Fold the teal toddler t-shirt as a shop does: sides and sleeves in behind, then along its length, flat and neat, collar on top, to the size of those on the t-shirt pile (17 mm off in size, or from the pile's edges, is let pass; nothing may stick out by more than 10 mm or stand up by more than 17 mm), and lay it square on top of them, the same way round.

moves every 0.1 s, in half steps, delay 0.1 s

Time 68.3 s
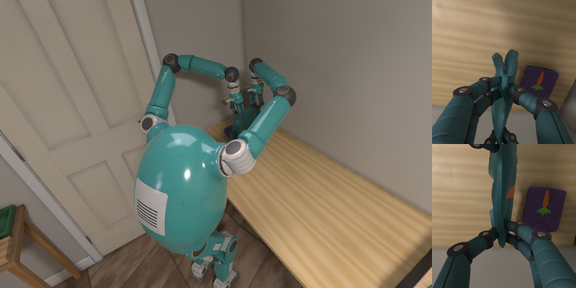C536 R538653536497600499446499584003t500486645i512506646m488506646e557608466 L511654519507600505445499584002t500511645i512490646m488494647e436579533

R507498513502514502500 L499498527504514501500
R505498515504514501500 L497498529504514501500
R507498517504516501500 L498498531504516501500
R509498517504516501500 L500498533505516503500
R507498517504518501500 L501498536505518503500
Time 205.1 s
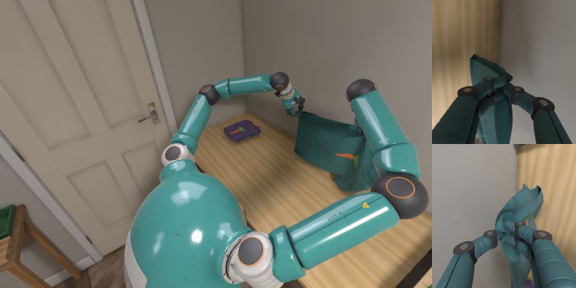C536 R620624415551580532433560457000t500493645i512505645m488506646e581602326 L579640482549582531569442544000t500507644i512496646m488496646e478603482

R470536481496500509500 L472532483497500507500e485500507
R470536481496502509500 L475534485495500507500e489498504
R470538481496502509500e503504483 L474534483495500507500
R470540481494500509500 L472536483495500507500
R468536480496500509500 L470536483495500507500
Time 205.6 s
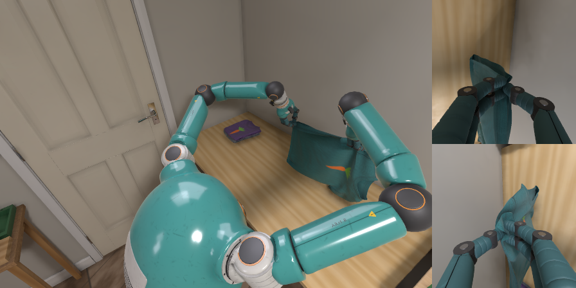C536 R612633410546584528428554455000t500493645i512505645m488506646e582604322 L572648478544585528572447546000t500507644i512496646m488496646e474604484

R465538478496500511500 L470538481495500507500
R467540478494502511500 L470538479495500507500
R467540478494502511500 L470538479495500507500
R465542478494500511500 L468540482496500509500
R465540478494500509500 L468540482496500509500
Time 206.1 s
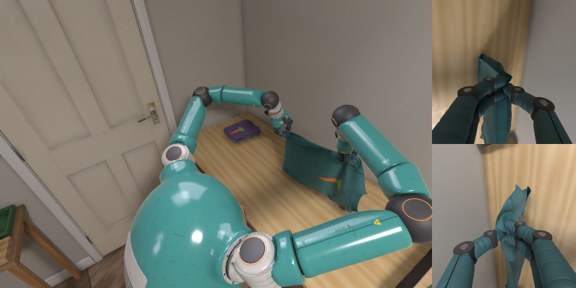C536 R603644404538590524423545454000t500493645i512505645m488506646e584607318 L563658472539589525575454548000t500507644i512496646m488496646e471606486

R465542476494502509500 L468538480495500507500
R463542477494502511500 L468538480495500507500
R463542479494500511500e502506487 L468540480495500507500
R465542478494500511500 L468540480494500509500
R465540476494502509500 L468538480493500507500
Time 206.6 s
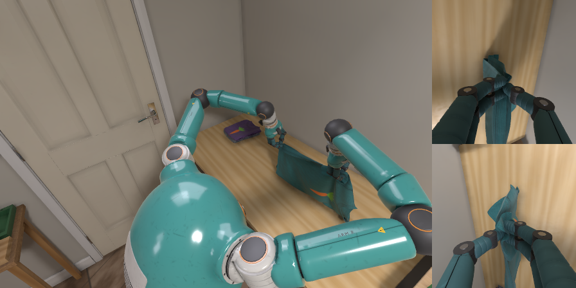C536 R593656398529594518419535452000t500493645i512505645m488506646e585610314 L554670467532592521578461549000t500507644i512496646m488496646e468609488

R463542477494502509500 L468540480495500507500
R463542477494502511500 L468540480496500509500e496504503
R465542476496502511500 L468540480496500509500
R465542478496504511500 L468540480495500507500
R465544478494504511500 L468542480493500507500
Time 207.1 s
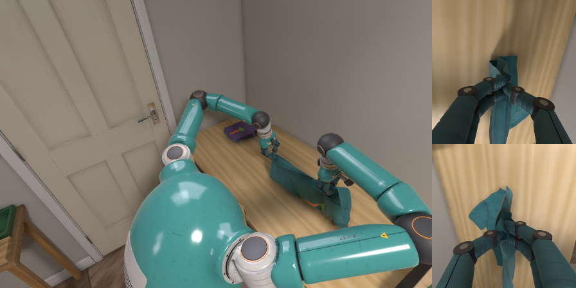C536 R583667391521597513416525452000t500493645i512505645m488506646e586614311 L545680461525595516580470551000t500507644i512496646m488496646e467612489

R465542478494504509500 L470540481494500509500
R465540478494504509500 L470540481496500509500
R465540478496504509500 L472538481495500507500
R466540480496504509500 L472538483495500507500
R468538480494504509500 L470538483496500509500
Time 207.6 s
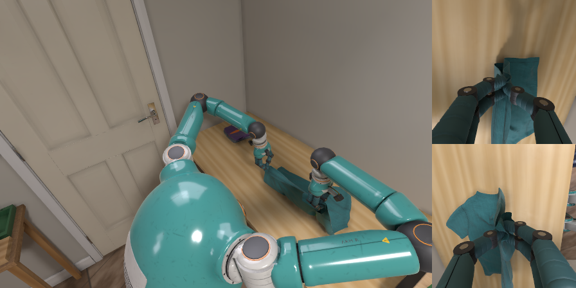C536 R573679385513599507412515454000t500493645i512505645m488506646e587619309 L537692455518598511582478552000t500507644i512496646m488496646e466616491

R468536480494504509500 L470538481496502509500
R468536480496504509500e502512498 L472536483495500507500e505508503
R468534480496502509500e503510493 L472534483495500507500
R470530479496502509500e502514498 L474530483495500507500
R470528479496504509500e502516498 L472528483495500507500
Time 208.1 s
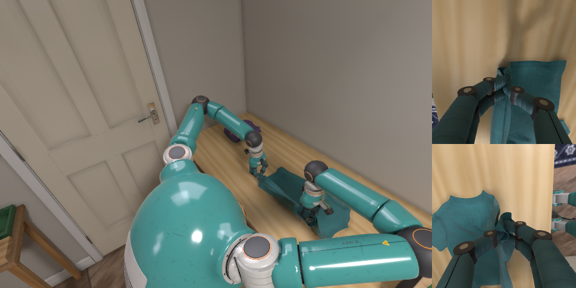C536 R564689379505600502410505457000t500493645i512505645m488506646e588623309 L528702450511599507584487553000t500507644i512496646m488496646e467619491

R470526479497504507500e501514496 L474526483495500505500
R470526481497504507500e501508496 L474524483497500505500
R470524481495504507500e502510500 L473522485497500507500
R472520481495504507500 L475520485497500505500
R472520483497504505500 L475520485497500505500
